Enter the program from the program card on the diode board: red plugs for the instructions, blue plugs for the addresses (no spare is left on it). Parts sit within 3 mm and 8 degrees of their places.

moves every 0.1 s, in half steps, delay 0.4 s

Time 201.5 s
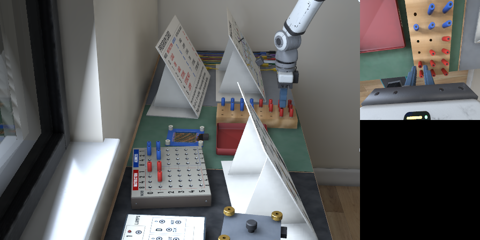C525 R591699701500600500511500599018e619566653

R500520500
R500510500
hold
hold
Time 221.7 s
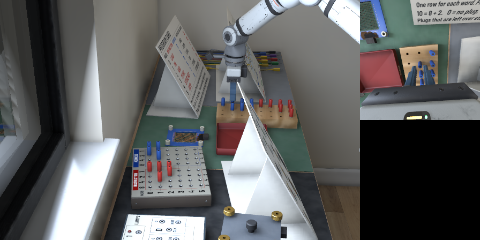C525 R549699715500600500510500599018e599587657

R500520500
R500510500
hold
hold
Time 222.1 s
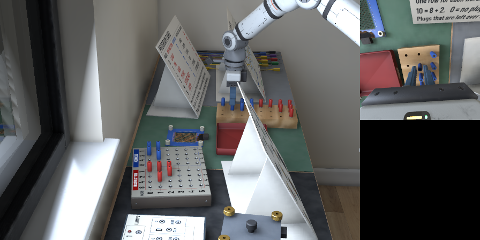C525 R550705715500600500510500599018e598591658

hold
R500500500500500500482
hold
hold
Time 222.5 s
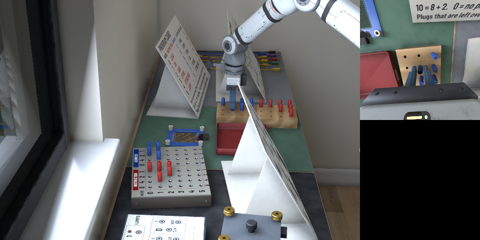C525 R549707715500600500510500599018e598591658

hold
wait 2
R500486500
R500464500
R502438500
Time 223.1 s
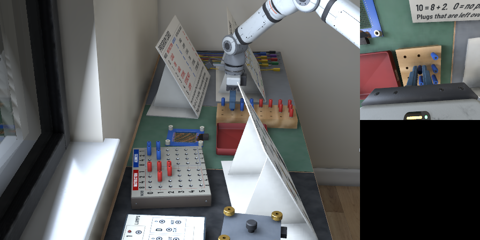C525 R549707715500600500510500599012e598591658

R502418498
R492416483
R473426457500498500500
R454450426500496500500
R444472407
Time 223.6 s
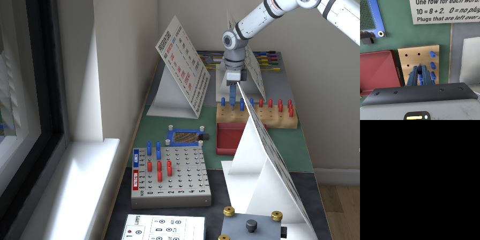C525 R550699715500600500510500599012e600585656

R439490398498496500500
R435498398498494500500
R435500398500494500500
R438500396500496500500
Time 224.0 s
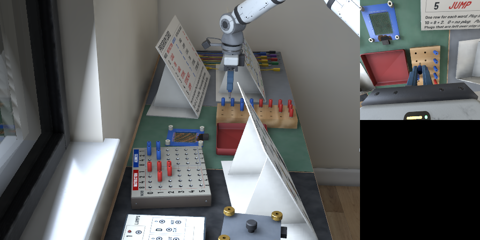C525 R545686707500600500509500600012e599577650

R438498396500496500500
R438498396498494500500
R438498396498494500500
R438500396
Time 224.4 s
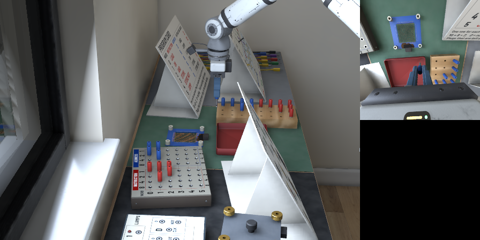C525 R530685684500600501505499600012e591573636

R438500396500496502500
R438500396500494502500
R436498396500494500500
R438500396498496500500
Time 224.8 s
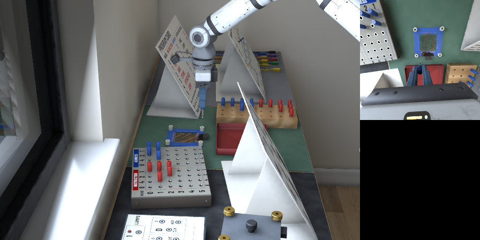C525 R517684663501600500502500600012e584573625

R441504402498496500500
R447506415500496502500
R459512435500496500500
R475516457
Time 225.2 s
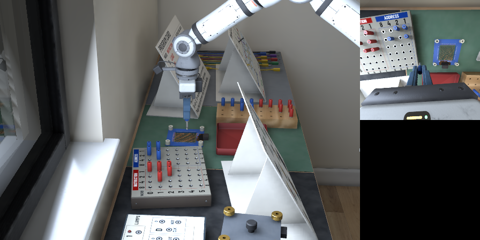C525 R506684644500600500499500600012e580575617

R486516478
hold
hold
hold
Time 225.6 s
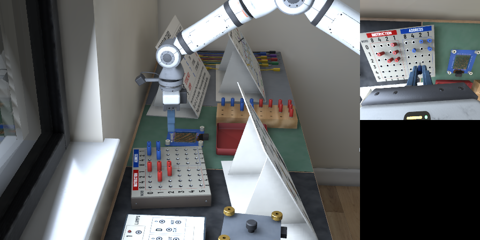C525 R495686627500600500496500600012e573580608

hold
R500524498
R500548498
R500556498
R500542500
